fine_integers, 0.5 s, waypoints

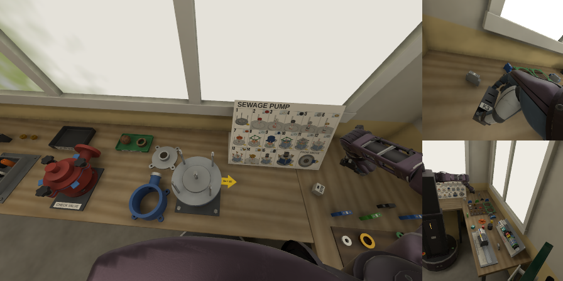R 437 -560 98, 28 -19 -94, -56 -83 0, 36, tips 13 7 105, 13 75 106, 5 37 54, -8 33 49, -17 33 44. Base. Camera 122 2 665, 56 5 -83, 8 -100 0
43741,-56034,9822,28647,-8863,5039,3629,1306,700,10492,1327,7508,10598,534,3670,5423,-775,3315,4904,-1744,3275,4435,0,0,0

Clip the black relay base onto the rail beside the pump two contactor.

43560,-54376,11997,30454,-3136,5332,2157,1376,2092,10381,1381,6066,10589,534,3769,5299,-874,3413,4788,-1730,3323,4368,-19,-12,-1
